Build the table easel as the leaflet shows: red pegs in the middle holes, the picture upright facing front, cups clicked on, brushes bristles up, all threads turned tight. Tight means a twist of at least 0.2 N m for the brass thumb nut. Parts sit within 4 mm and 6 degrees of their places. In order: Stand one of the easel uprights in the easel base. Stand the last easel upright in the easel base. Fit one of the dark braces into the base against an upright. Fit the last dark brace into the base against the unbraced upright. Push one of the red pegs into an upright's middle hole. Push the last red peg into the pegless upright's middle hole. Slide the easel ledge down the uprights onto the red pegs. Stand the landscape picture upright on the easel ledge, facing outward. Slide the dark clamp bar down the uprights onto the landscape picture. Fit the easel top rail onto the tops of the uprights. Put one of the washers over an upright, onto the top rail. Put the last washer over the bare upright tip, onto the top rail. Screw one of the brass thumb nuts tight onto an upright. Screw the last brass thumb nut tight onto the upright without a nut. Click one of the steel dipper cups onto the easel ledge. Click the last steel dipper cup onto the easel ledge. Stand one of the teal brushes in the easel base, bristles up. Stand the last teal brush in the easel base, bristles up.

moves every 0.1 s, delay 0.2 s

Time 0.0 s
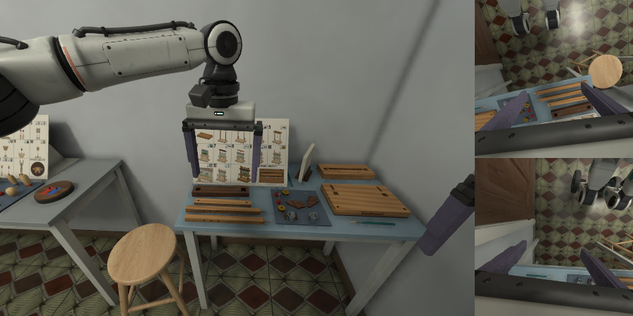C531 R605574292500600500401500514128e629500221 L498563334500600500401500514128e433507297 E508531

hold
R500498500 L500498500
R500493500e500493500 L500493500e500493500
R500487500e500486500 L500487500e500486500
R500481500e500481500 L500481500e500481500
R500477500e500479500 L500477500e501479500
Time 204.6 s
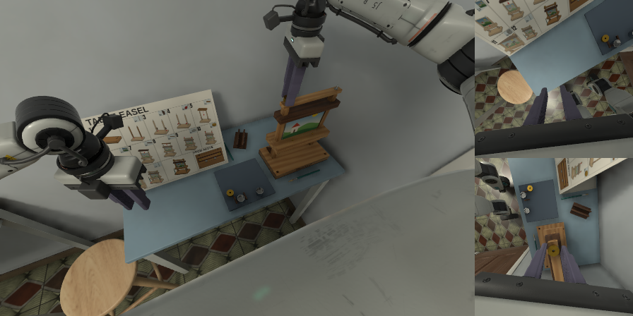C553 R543579364500600500481500598033e599528316 L443606293500600500600500500030e388547243 E477553

R500500500500447500500
R500500500500447500500
R500501500500446500500
R500500500500446500500
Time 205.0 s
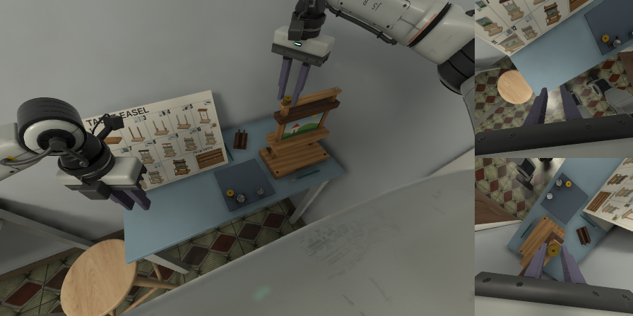C553 R543579364500600500416500554033e599528316 L443607293500600500600500500030e388547243 E477553

R500500500500447500500
R500500500500447500500
R500500500500451500500
R500500500500470500500
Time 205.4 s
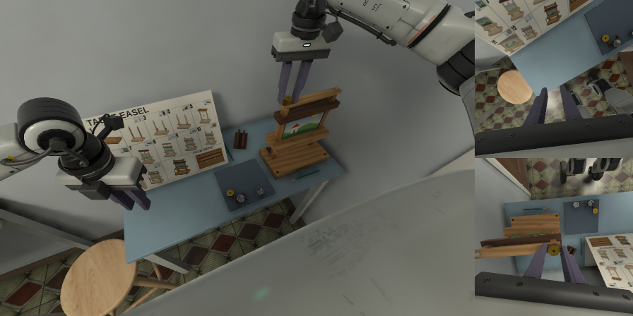C553 R543579364500600500401500484033e599529316 L443607293500600500600500500030e388547243 E477553

R500500500500490500500
hold
R500500500500500500467
hold
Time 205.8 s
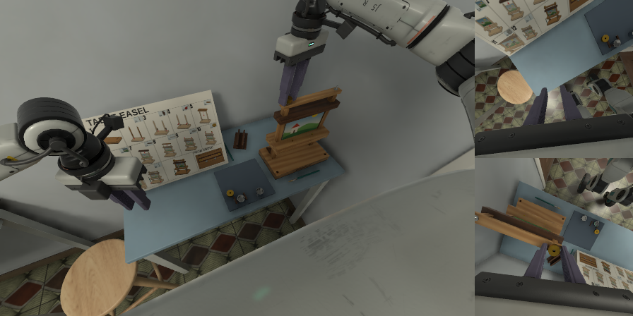C553 R543580364500600500420500441033e599529316 L443606293500600500600500500030e388547243 E477553

hold
hold
R500500500500504500500
R500500500500523499500e501496499
R500500500500543499500
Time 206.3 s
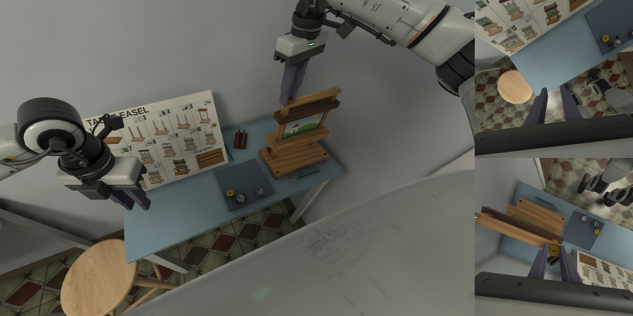C553 R543580364500600500420500441025e599529316 L443606293500600500600500500030e388547243 E477553

R500500500500552500500
R500500500500553500500
R500500500500553500500
R500500500500553500500
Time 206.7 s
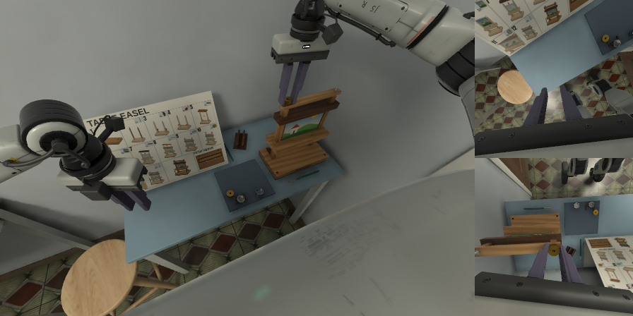C553 R543580364500600500400500492025e599529316 L443607293500600500600500500030e388547243 E477553

R500500500500553500500
R500500500500553500500
R500500500500554500500
R500500500500554500500e501497499
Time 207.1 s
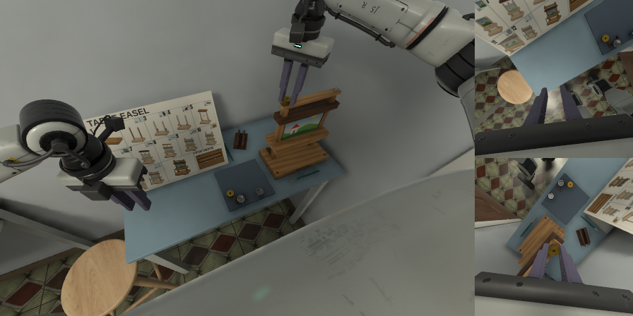C553 R543580364500600500426500567025e599530316 L443607293500600500600500500030e388547243 E477553

R500500500500553500500
R500500500500553500500
R500500500500553500500
R500500500500553500500
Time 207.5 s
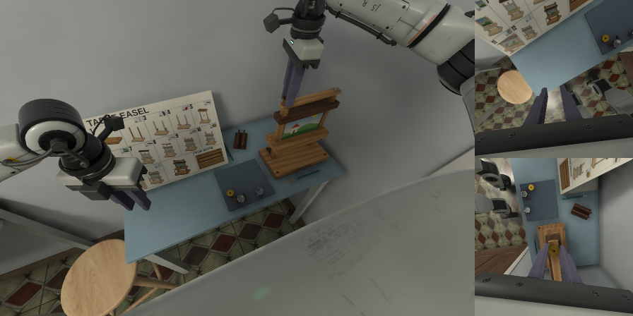C553 R543580364500600500499500600025e599529316 L443607293500600500600500500030e388547243 E477553

R500500500500554500500
R500500500500554500500
R500499500500553500500e501497499
R499499500500553500500
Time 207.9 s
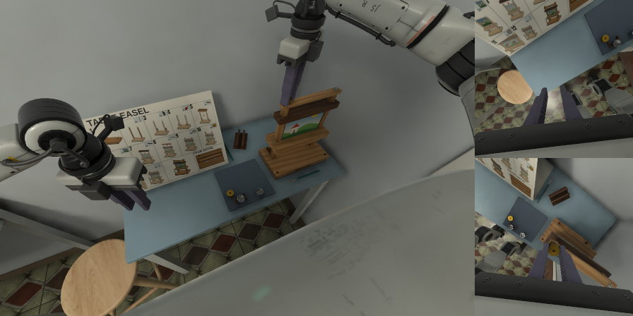C553 R543580364500600500573500569025e599529316 L443607293500600500600500500030e388547243 E477553

R500499500500553500500
R500499500501553500500
R500499500501554500500
R500499501500554500500
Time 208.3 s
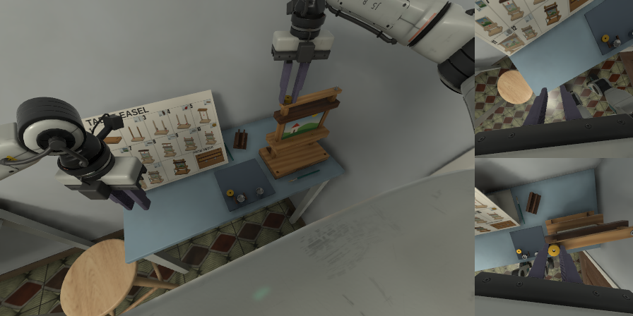C553 R543580364500600500600500494025e599528316 L443606293500600500600500500030e388547243 E477553

R500499501500553500500
R500499500501553500500
R500499500501553500500e500497500
R500499500501553500500
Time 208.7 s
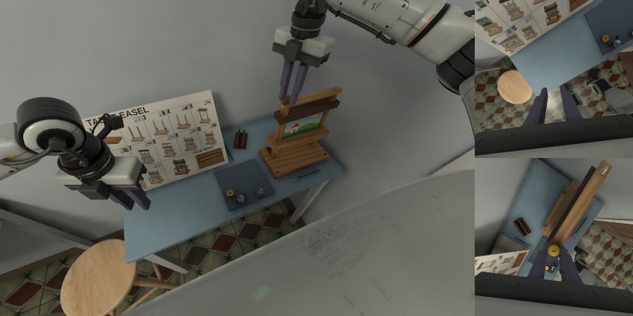C553 R543580364500600499563499423025e598528316 L443606293500600500600500500030e388547243 E477553

R500499500501554500500
R500499500500550500500
R500499501500530500500
R500499500501510500500
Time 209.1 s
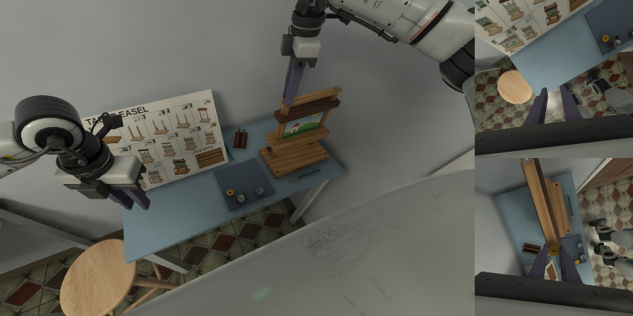C553 R543579364500600500486500401025e599527316 L443606293500600500600500500030e388547243 E477553

R500499500
hold
hold
hold
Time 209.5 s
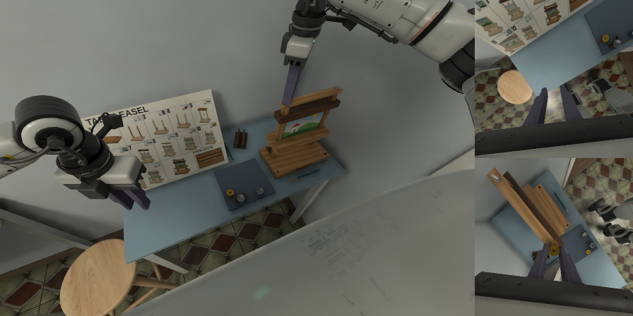C553 R543579364500600500460500408025e599528316 L443606293500600500600500500030e388547243 E477553

hold
R499498501
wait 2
R500498500
hold
R500498500500500500510
R500498500500500500508
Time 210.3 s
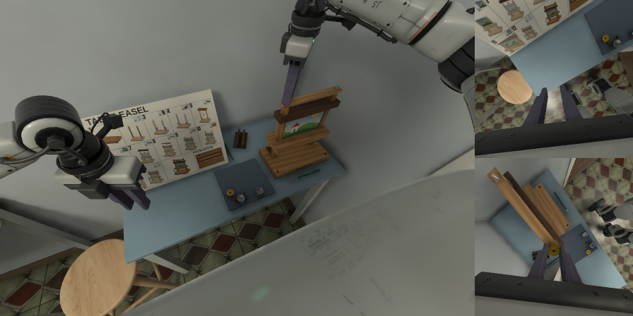C553 R543579364500600500460500408025e598528316 L443606293500600500600500500030e387547243 E477553

hold
hold
hold
hold
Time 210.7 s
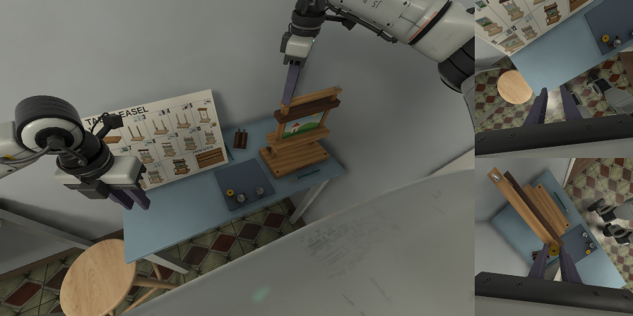C553 R543579364500600500460500408031e598528316 L443606293500600500600500500030e387547243 E477553

R500501500500488500500
R500501500500466500500
R500501500500452500500
R500501500500447500500
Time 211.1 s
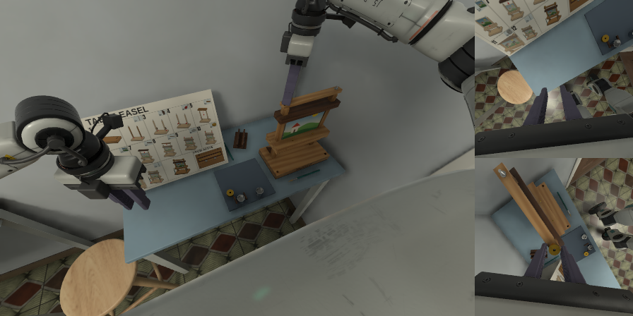C553 R543578364500600500474500403033e598527316 L443606293500600500600500500030e388547243 E477553

R500500500500446500500e500496500
R500500500500447500500
R500500500501447500500
R500501500500447500500
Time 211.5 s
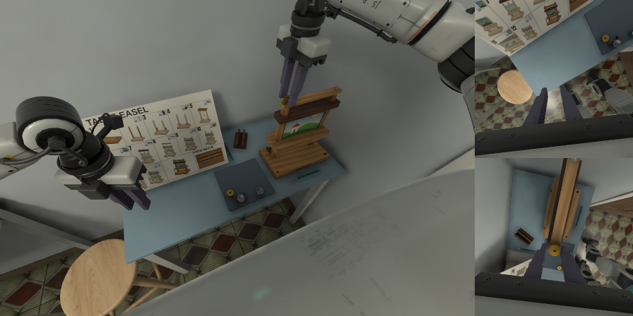C553 R543579364500600500553500415033e598528316 L443606293500600500600500500030e388547243 E477553

R500499500500447500500
R500499500500447500500
R500500500500447500500
R500500500500447500500
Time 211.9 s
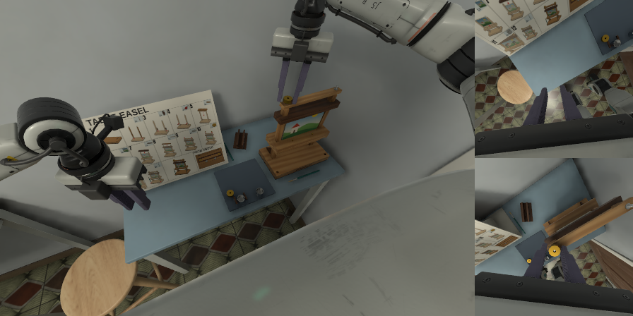C553 R543579364500600500595500470033e598528316 L443606293500600500600500500030e388547243 E477553

R500500500500446500500
R500500500500446500500
R500500500500447500500
R500500500500447500500e500497500
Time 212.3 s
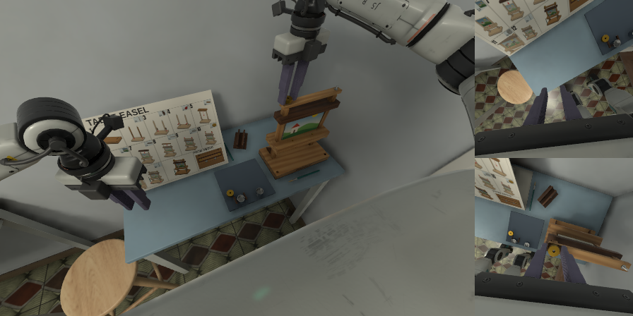C553 R543579364500600500581500559033e598528316 L443606293500600500600500500030e388547243 E477553

R500500500500447500500
R500500500500447500500
R500500500500447500500
R500500500499447500500
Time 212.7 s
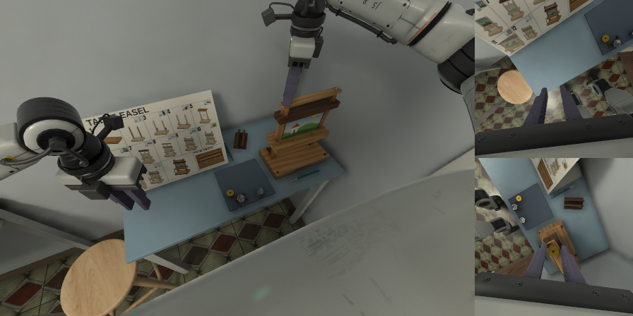C553 R543579364500600500512499599033e599528316 L443606293500600500600500500030e388547243 E477553

R500500500499447500500
R500500500500447500500
R500500500500446500500
R500500500500446500500
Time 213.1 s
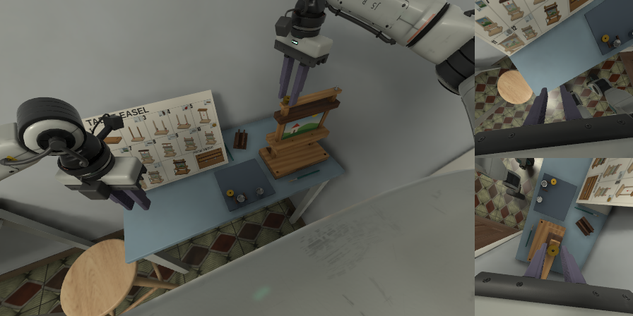C553 R543579364500600500444500583033e598529316 L443606293500600500600500500030e388547243 E477553

R500500500500447500500e501496499
R500500500500447500500
R500500500500447500500
R500500500500447500500
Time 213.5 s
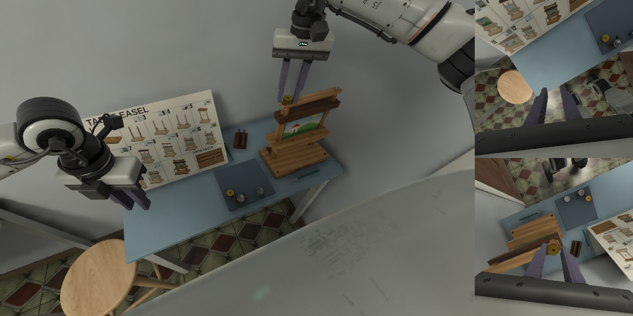C553 R543579364500600500400500505033e599528316 L443606293500600500600500500030e388547243 E477553

R500500500500459500500
R500500500500481500500
hold
hold
